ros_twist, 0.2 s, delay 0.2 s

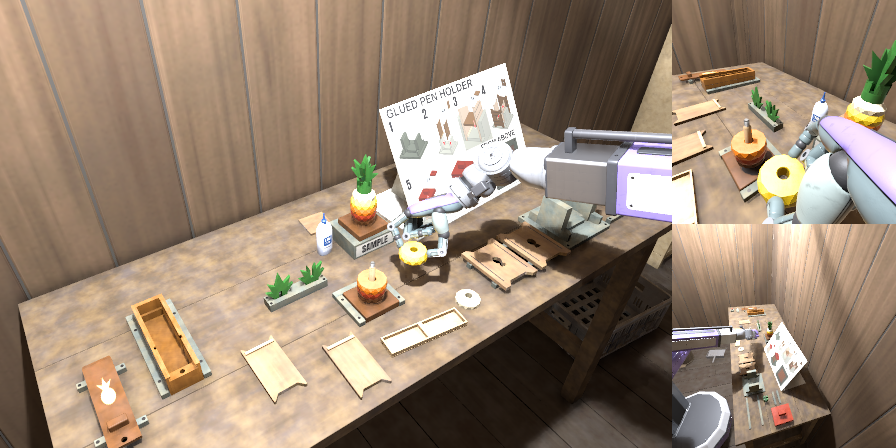R 485 452 86, -43 36 -83, 65 76 0, 22, tips 16 18 108, 16 79 106, 7 33 70, -8 29 64, -17 31 56. Base. Camera -199 818 756, 75 -23 -62, -29 -96 -1

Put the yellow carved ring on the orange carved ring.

twist: {linear: {x: 0.004, y: 0.090, z: 0.070}, angular: {x: 0.00, y: 0.01, z: -0.49}}
gripper: {position: 0.008}
thumb: {thumb_x: 0.000, thumb_y: 0.000, thumb_z: 0.000}
index: {index_x: 0.000, index_y: 0.000, index_z: 0.000}
middle: {middle_x: 0.000, middle_y: 0.000, middle_z: 0.000}
ring: {ring_x: 0.000, ring_y: 0.000, ring_z: 0.000}
little: {little_x: 0.000, little_y: 0.000, little_z: 0.000}
cmd_vel: {linear: {x: 0.000, y: 0.000}, angular: {z: 0.00}}
